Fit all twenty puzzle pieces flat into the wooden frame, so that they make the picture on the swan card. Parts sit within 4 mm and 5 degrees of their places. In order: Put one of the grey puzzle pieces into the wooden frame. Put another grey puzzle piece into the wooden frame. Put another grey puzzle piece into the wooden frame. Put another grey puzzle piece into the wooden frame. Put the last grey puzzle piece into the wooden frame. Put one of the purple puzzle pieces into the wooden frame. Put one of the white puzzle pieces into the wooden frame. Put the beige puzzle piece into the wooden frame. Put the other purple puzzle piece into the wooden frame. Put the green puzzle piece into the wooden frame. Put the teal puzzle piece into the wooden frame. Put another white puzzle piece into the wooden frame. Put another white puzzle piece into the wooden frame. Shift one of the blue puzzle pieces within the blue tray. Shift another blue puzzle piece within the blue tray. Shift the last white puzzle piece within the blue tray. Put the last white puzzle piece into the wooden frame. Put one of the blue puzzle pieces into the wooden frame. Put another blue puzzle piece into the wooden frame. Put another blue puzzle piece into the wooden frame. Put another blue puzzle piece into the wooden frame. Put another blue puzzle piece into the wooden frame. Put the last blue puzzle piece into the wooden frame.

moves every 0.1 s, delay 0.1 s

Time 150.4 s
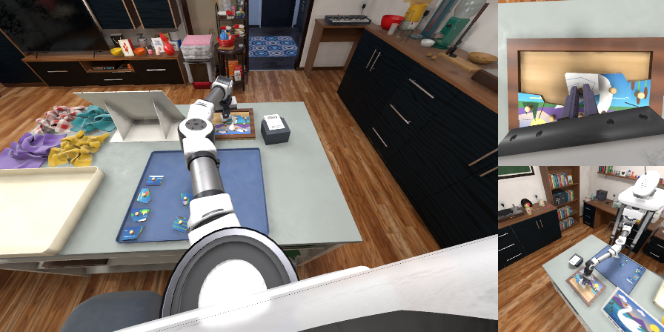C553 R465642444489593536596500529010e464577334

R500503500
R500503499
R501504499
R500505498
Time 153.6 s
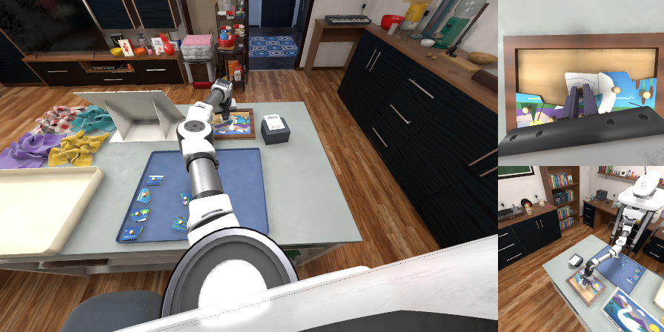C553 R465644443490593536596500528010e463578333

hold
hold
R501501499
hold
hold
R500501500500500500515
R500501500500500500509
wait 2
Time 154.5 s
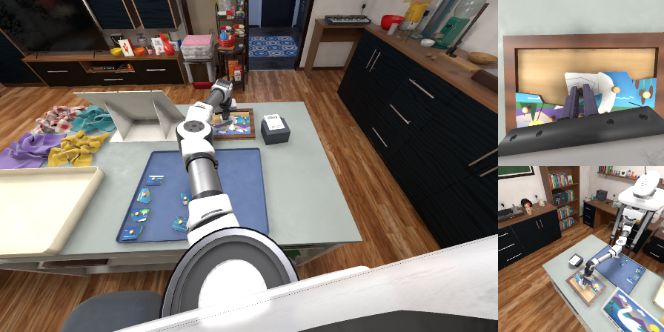C553 R465644443489593536596500528010e463578333

hold
hold
R500498500
R500491498
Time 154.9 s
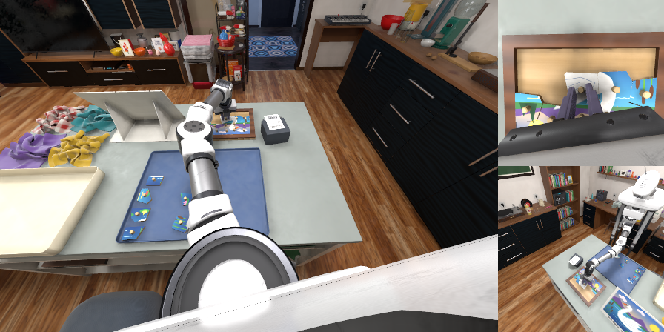C553 R465644443489593536596500528019e463579333

R498483493
R494482476499501499500
R490486458497502499500
R486492445495503499500
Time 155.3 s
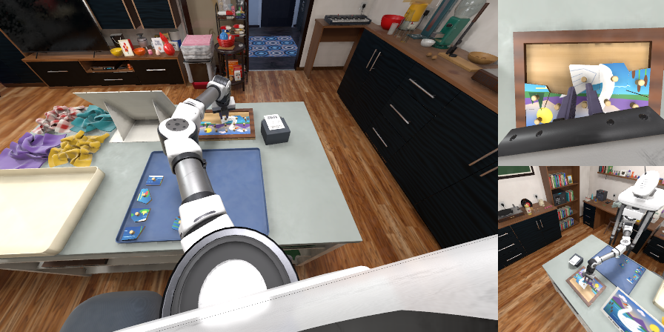C553 R463638436490593535596500527019e455574329

R486497439494503498505
R485500436493503498500
R485500436493503498500
R485500437493504498500
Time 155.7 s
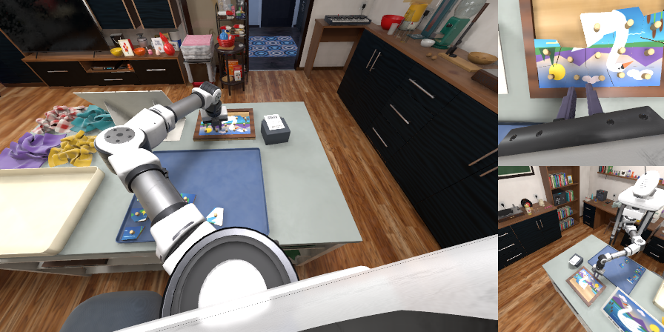C553 R456636406494596527597500522024e428566308

R485500437493504499500
R485501436492503499500
R485501436492503498500
R485500437493503498500
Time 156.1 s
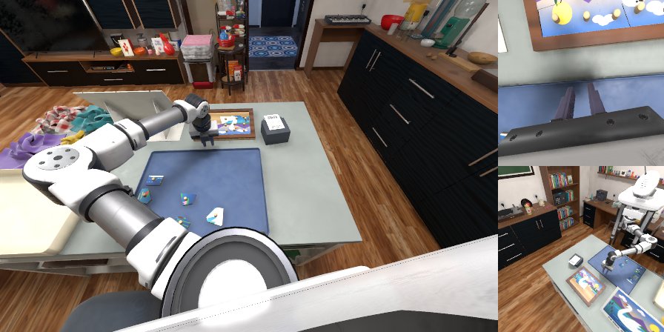C553 R451637382496598519598501518024e418562293

R485500437493503499500
R485500437493504499500
R485500437493504499500
R485500437492503499500
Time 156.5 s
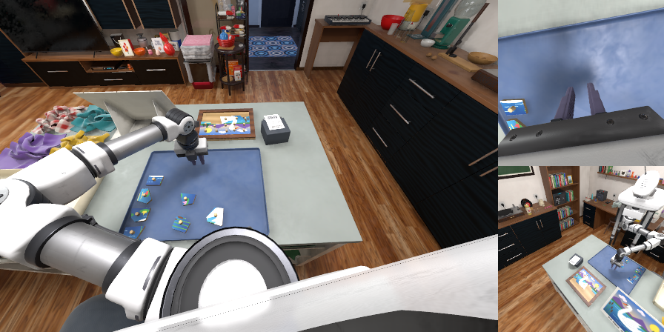C553 R444636351499600509599500512024e409557266

R485501438492503499500
R487503445494503499500
R489504453496502499500
R492506467
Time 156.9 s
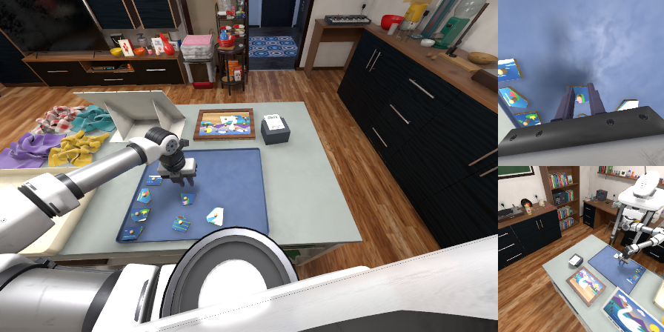C553 R439637327500600501600500508024e408554246

R495508480
R498506491
hold
hold
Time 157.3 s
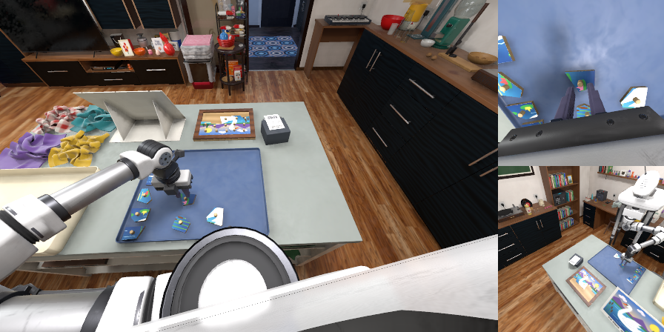C553 R437640322500600500600500508024e408555241

hold
R499505501
R499510501
R499513501
R499514501
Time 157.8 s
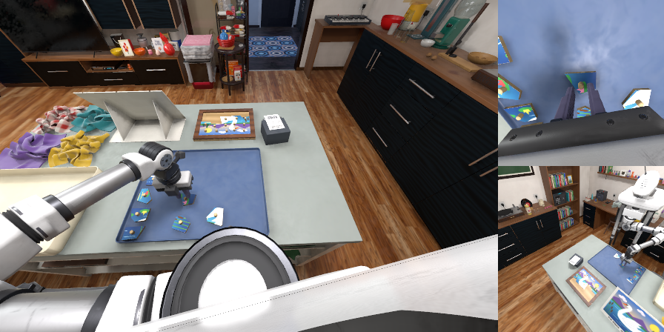C553 R437642322500600500600500508024e408556241

R500512500
R500508500500500500476
hold
hold
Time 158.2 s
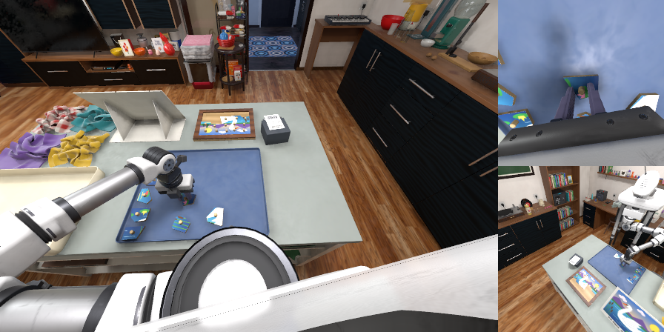C553 R437647322500600500600500508024e407559243

hold
hold
hold
R500499500
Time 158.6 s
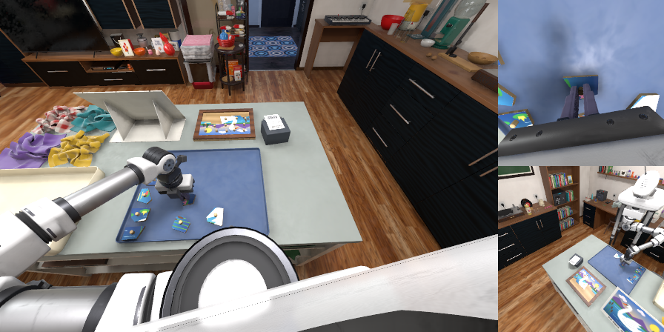C553 R437647322500600500600500508010e407559243

R500492500
R501485502e501495499
R506479512e501494510
R510478526
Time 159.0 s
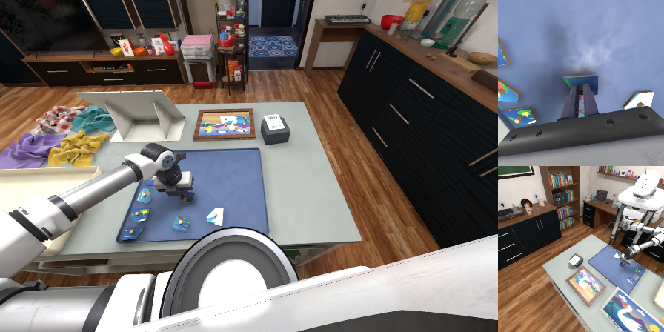C553 R438641324500600500600500508010e407556244

R515485540
R519493549
R521497553
R522499553
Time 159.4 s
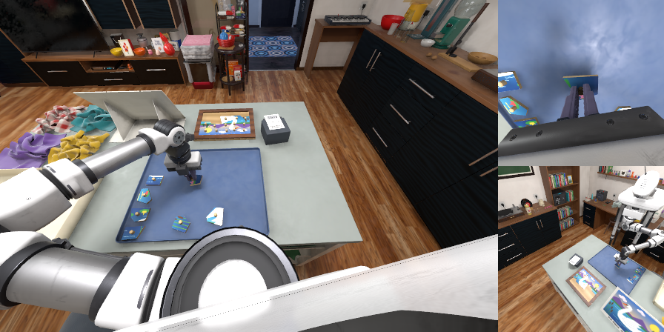C553 R445636344500600499600500508010e409556265

R521502552
R520505550
R516509542
R512514532
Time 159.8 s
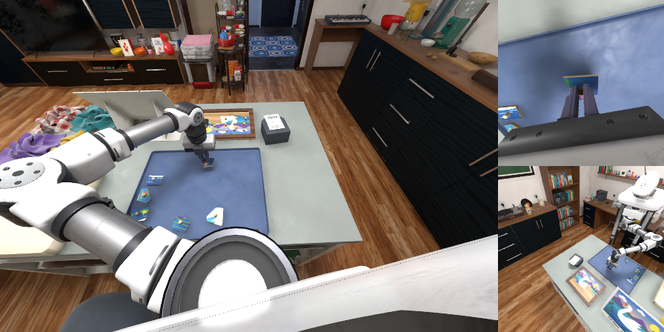C553 R454638365500600499600500508010e415560287

R507516518
R503515507
R500509502
hold
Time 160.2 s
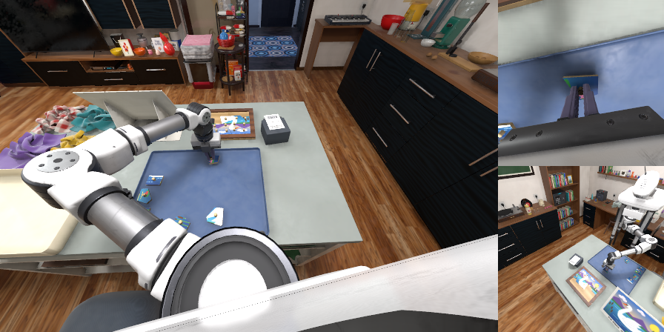C553 R456644370500600500600500508010e417564292

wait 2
R500501500
R500502500
R500503500
R500504500
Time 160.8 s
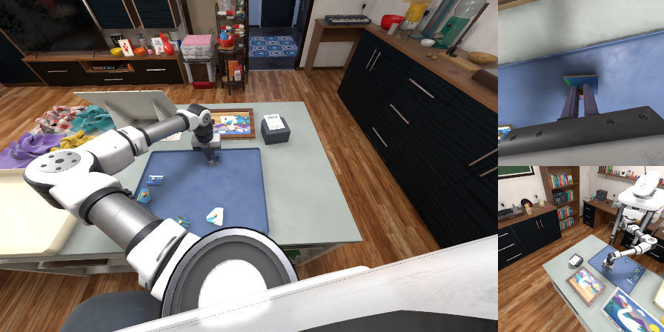C553 R455645370500600500600500508010e417564292

R500504500
R500504500
R500503500
hold
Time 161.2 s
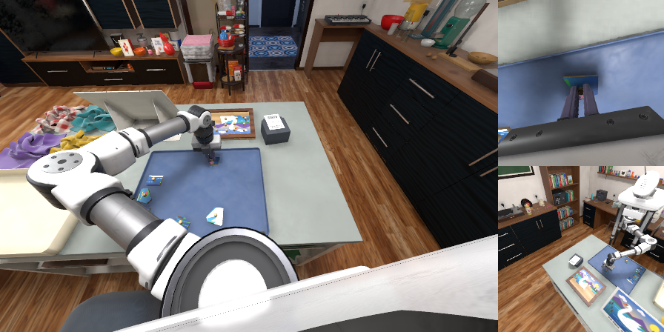C553 R455647370500600500600500508010e417565293

hold
R500500500500500500514
R500500500500500500509
hold
hold
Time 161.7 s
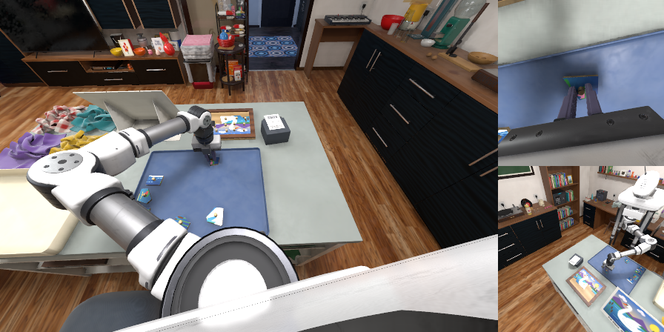C553 R455647370500600500600500508024e417565293

R500496500
R499487499
R492480494
R479477485500500500505
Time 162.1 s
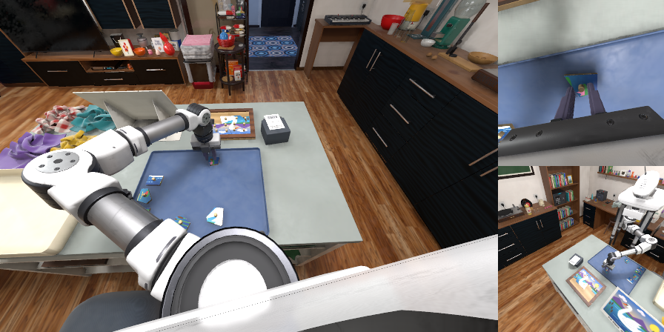C553 R454642369500600500600500508019e417562291

R467481475
R457489468
R453497464499500500503
R452500463
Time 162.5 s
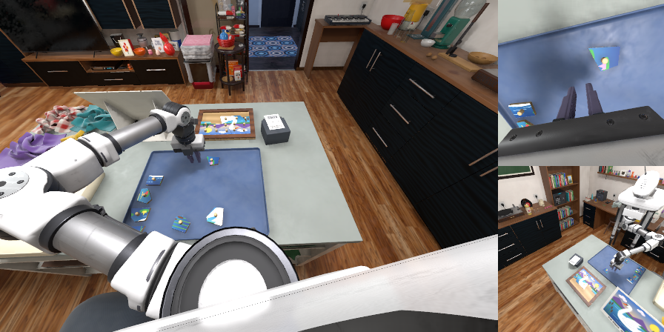C553 R437636356500600500600500508019e410558273

R451500464500500500504e490501453
R451500464e493501455
R451500464500500500505e496501458
R452500464e498501460
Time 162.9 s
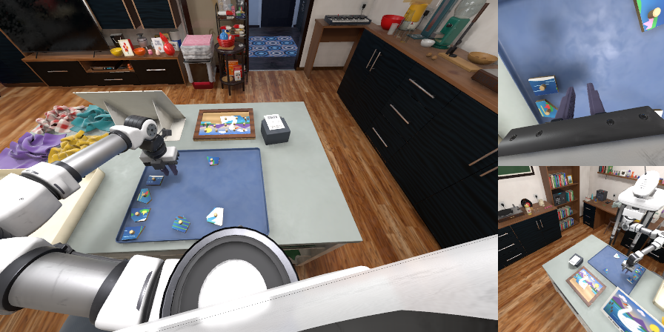C553 R416636340500600500600500508024e407558253

R456501466e500501466
R462503471e501502473
R471506478e501504481
R481507486e500505490
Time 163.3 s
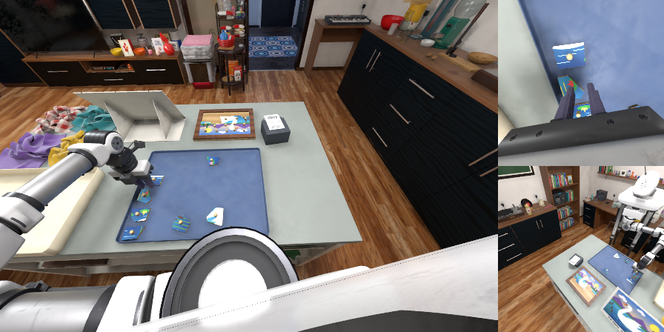C553 R399638327500600500600500508024e407559240

R490506493
R496504497
hold
hold
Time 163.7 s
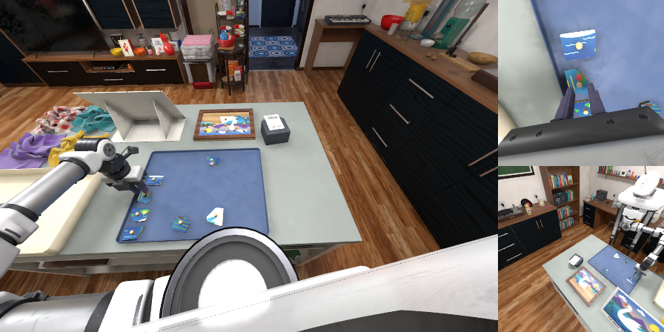C553 R397640325500600500600500508024e407561238

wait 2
R498504500
R497510500
R498514500
R499515499
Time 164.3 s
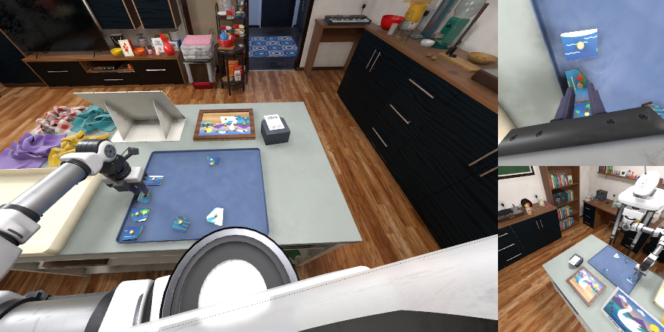C553 R396643325500600500600500508024e407563239

R499512499
R500508500500500500476
R500504500
hold
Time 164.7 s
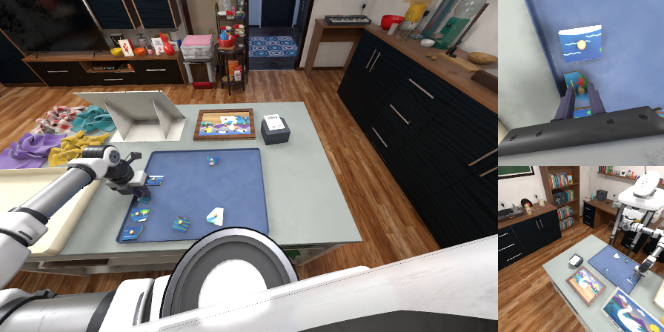C553 R396647325500600500600500508024e407565239

R500500500
hold
hold
R500499500
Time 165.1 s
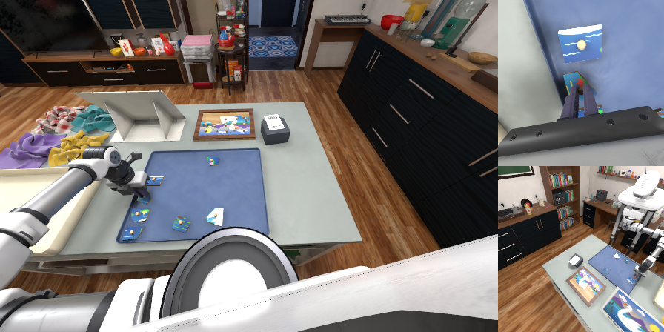C553 R396647325500600500600500508010e407565239

R500492500
R500483503
R501477517
R501477533
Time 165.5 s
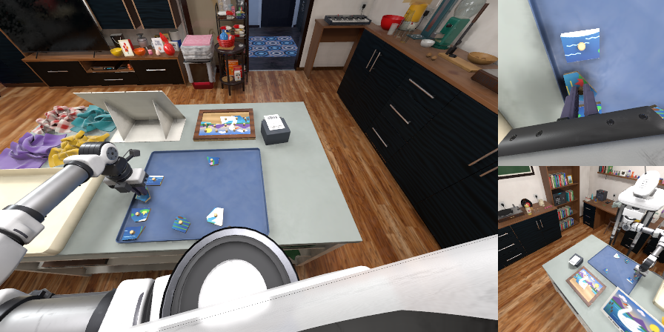C553 R396641328500600500600500508010e407562241

R502485548
R502494556
R502500560500499501500
R502503558
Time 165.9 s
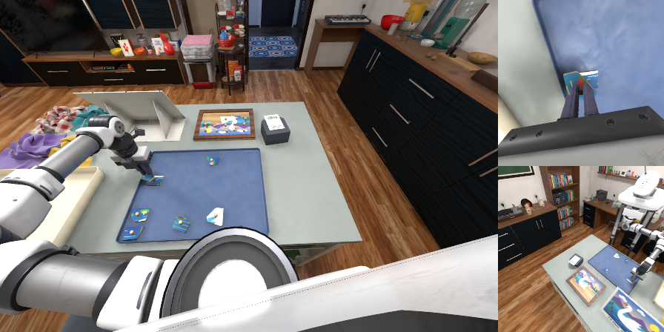C553 R396637351501600500600499509010e408563264

R502509550
R501515539
R501518523
R500516509
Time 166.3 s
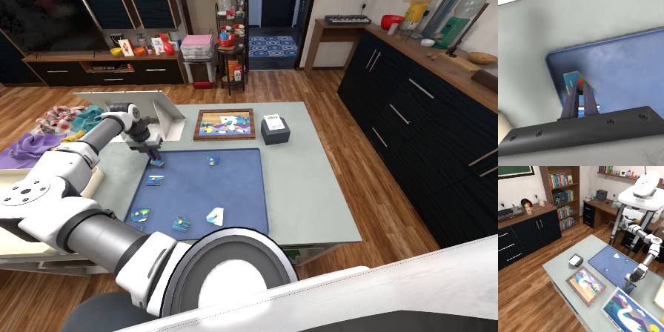C553 R397642368500600499600500509010e412568281

R499510501
hold
hold
R500500500
hold
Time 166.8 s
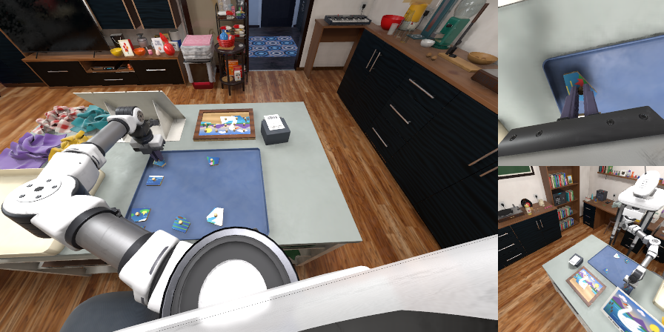C553 R397645369500600500600500509010e412570282

R500502500
R500503500
R500504500
R500504500
R500504500
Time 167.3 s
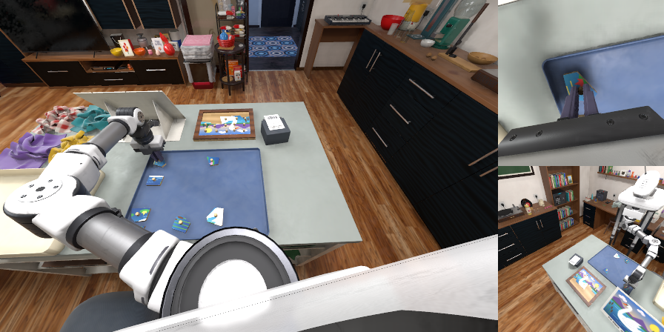C553 R397646368500600500600500509010e412570282

R500504500
hold
hold
R500500500
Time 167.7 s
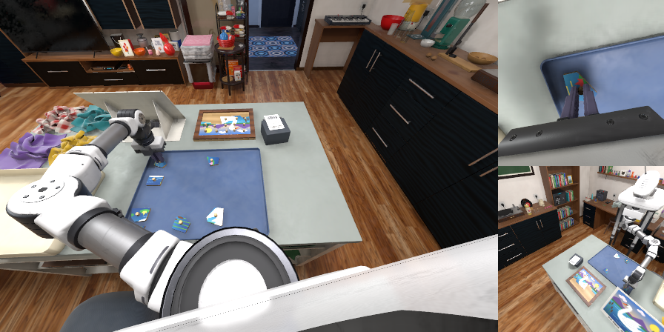C553 R397647368500600500600500509010e412571282

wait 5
R500500500500500500515
R500500500500500500509
hold
hold
hold
hold
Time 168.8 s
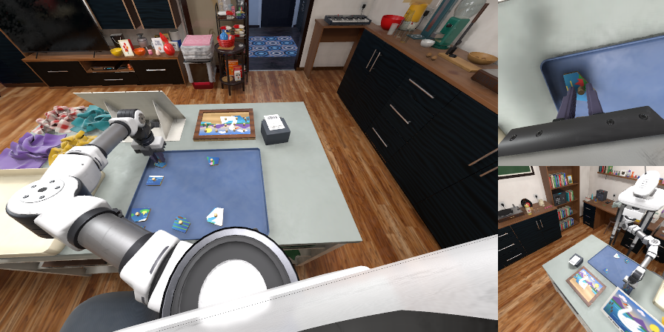C553 R397647368500600500600500509019e412571282

R500495500
R500487499
R500479490
R500475474
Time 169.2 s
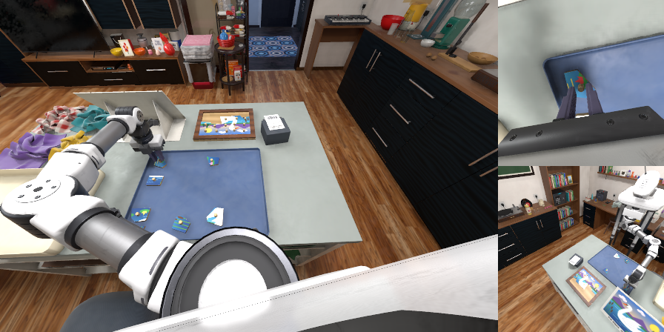C553 R397642367500600500600500509019e411568279

R499479458500500500505
R499488446
R500496439499500499503
R500499437
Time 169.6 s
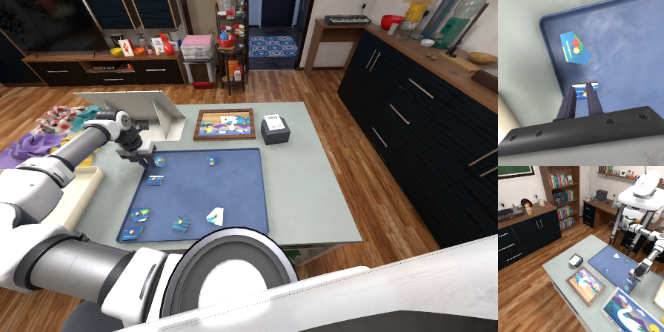C553 R397636349499600500600501509022e408562264

R500500437
R499501438
R499502442
R500503450
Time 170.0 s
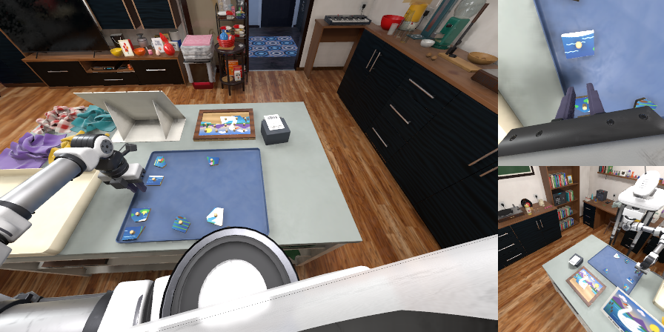C553 R397636322500600500600500509022e408558238

R500505462
R500508475
R500508486
R500504494500500500506
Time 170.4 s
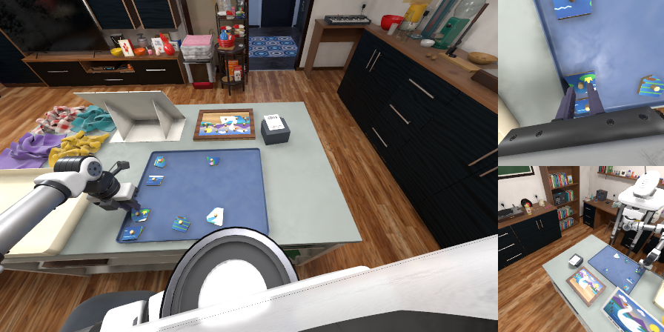C553 R397639307500600500600500509022e412557222

hold
hold
R500500501500500500497
hold
hold
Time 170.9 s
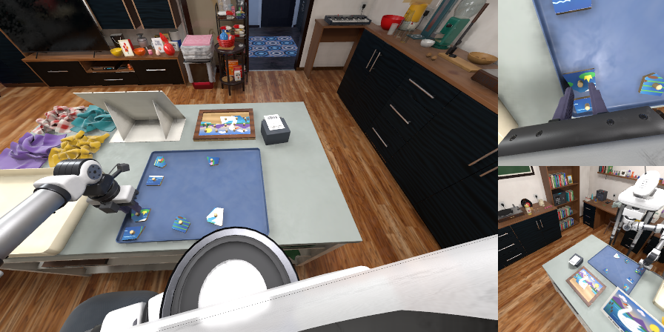C553 R397639306500600500600500509028e412557221

R500500500500500500507
hold
hold
R499505499
R499511498
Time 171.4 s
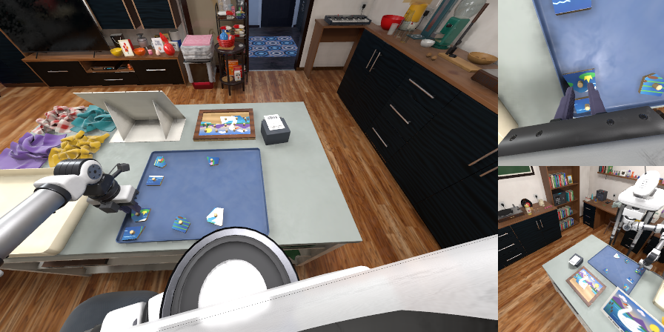C553 R397639306500600500600500509025e412557221

R499515499
R499516499
R500513500
R500509500500500500475
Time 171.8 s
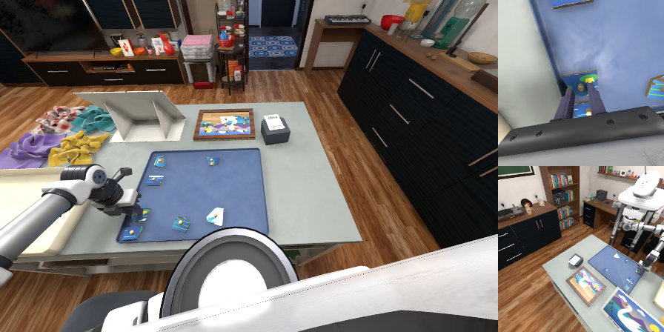C553 R397645306500600500600500509025e411560221

hold
R500501500
hold
hold
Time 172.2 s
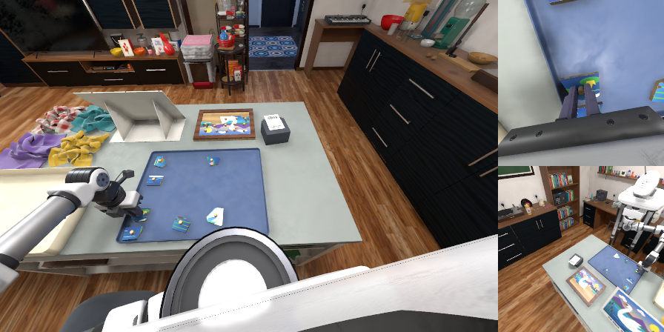C553 R397647306500600500600500509011e411561222

hold
R500498500
R500492500
R501484502
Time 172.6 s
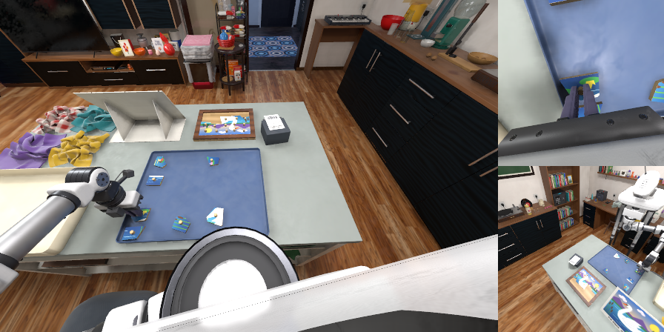C553 R397647306500600500600500509010e411561222

R504477514
R508476528
R512483542
R515492552
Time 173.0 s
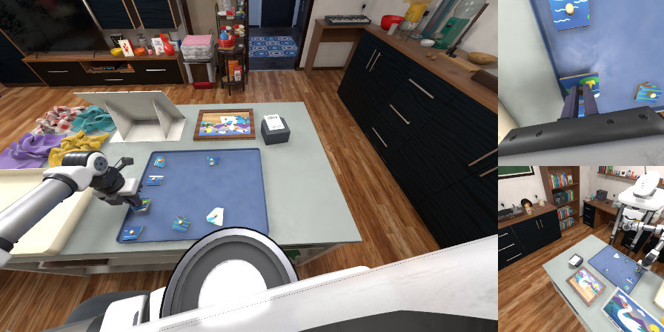C553 R399638314500600500600500509010e410557226

R517498557
R517500557
R517500557e499509554
R517500557e502511552
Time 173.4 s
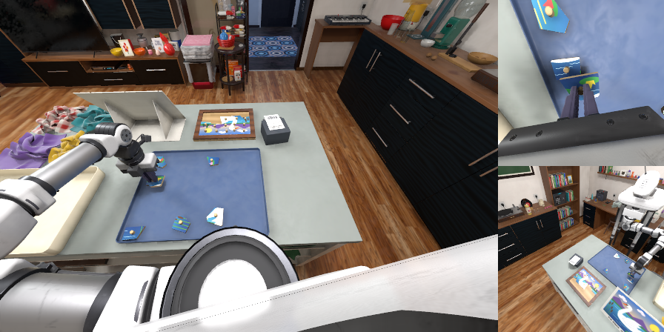C553 R407636342500600499600500509010e407559255

R517502556e506510554
R516504554
R513510545
R510516533
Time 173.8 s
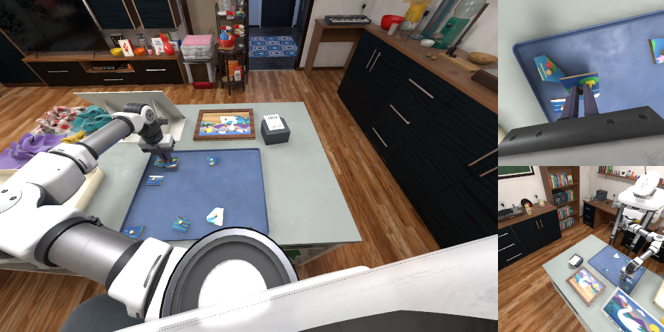C553 R414639365500600499600500509010e411564277

R505518519
R501516508
R500510502
hold
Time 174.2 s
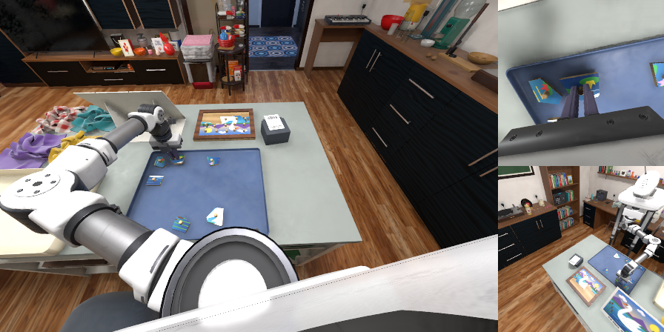C553 R415645370500600500600500509010e412568283

hold
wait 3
R500501500
R500503500
R500504500
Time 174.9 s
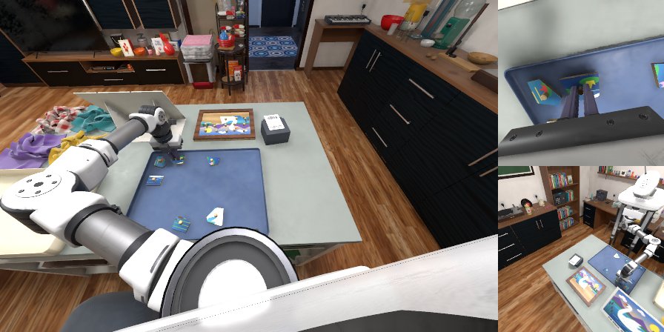C553 R415645370500600500600500509010e412568283

R500504500
R500504500
R500504500
hold
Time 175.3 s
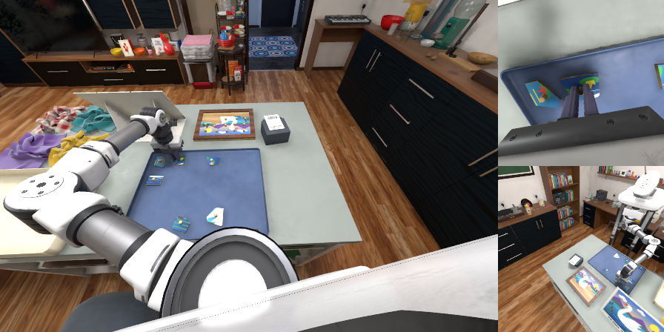C553 R415648370500600500600500509010e412569283

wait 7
R500500500500500500514
R500500500500500500509
hold
hold
hold
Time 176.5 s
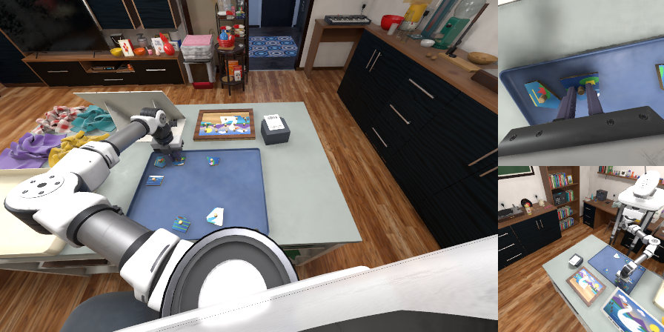C553 R415648370500600500600500509019e412569283

hold
R500496499
R499487499
R497478490
R494475472
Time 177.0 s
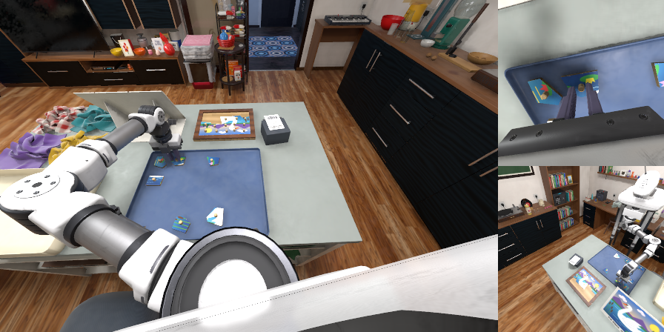C553 R415642368500600500600500509019e412566280

R491479455500500500504
R488488444
R487496438500500499503
R486500436
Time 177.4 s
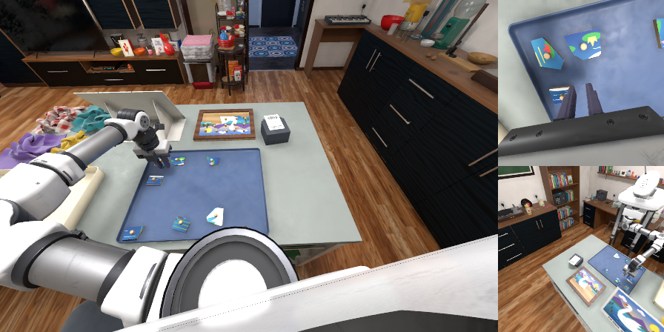C553 R410636346500600501600500509019e407559258

R486500435499500500504
R487500435
R487500436
R486501436
